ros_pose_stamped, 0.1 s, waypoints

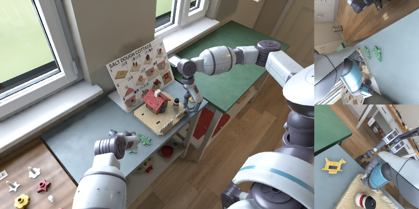R 584 -166 48, 17 23 -96, -98 -9 -19, 2, tips 23 49 152, 30 72 153, 6 70 151. L 666 241 119, 82 -30 -48, 53 70 47, 33, tips 23 -21 138, 24 -95 140, 9 -55 93. Base. Camera 226 533 926, 42 -50 -75, -72 -69 6
right_pose: {position: {x: 0.5836, y: -0.1658, z: 0.0480}, orientation: {x: -0.737, y: 0.660, z: 0.016, w: 0.144}}
right_gripper: {position: 0.0021}
right_thumb: {thumb_x: 0.0230, thumb_y: 0.0485, thumb_z: 0.1522}
right_index: {index_x: 0.0300, index_y: 0.0717, index_z: 0.1532}
right_middle: {middle_x: 0.0059, middle_y: 0.0703, middle_z: 0.1514}
left_pose: {position: {x: 0.6657, y: 0.2409, z: 0.1186}, orientation: {x: 0.382, y: 0.770, z: 0.055, w: 0.507}}
left_gripper: {position: 0.0334}
left_thumb: {thumb_x: 0.0231, thumb_y: -0.0212, thumb_z: 0.1378}
left_index: {index_x: 0.0237, index_y: -0.0954, index_z: 0.1396}
left_middle: {middle_x: 0.0087, middle_y: -0.0547, middle_z: 0.0927}
base: {forward: 0.0000, left: 0.0000, turn_left: 0.000}

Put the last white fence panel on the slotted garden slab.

right_pose: {position: {x: 0.5827, y: -0.1702, z: 0.0452}, orientation: {x: -0.737, y: 0.661, z: 0.019, w: 0.142}}
right_gripper: {position: 0.0000}
right_thumb: {thumb_x: 0.0242, thumb_y: 0.0667, thumb_z: 0.1452}
right_index: {index_x: 0.0292, index_y: 0.0589, index_z: 0.1482}
right_middle: {middle_x: 0.0064, middle_y: 0.0620, middle_z: 0.1472}
left_pose: {position: {x: 0.6665, y: 0.2407, z: 0.1178}, orientation: {x: 0.382, y: 0.770, z: 0.055, w: 0.507}}
left_gripper: {position: 0.0325}
left_thumb: {thumb_x: 0.0236, thumb_y: -0.0206, thumb_z: 0.1378}
left_index: {index_x: 0.0237, index_y: -0.0950, index_z: 0.1391}
left_middle: {middle_x: 0.0087, middle_y: -0.0548, middle_z: 0.0927}
base: {forward: -0.0005, left: 0.0004, turn_left: 0.000}
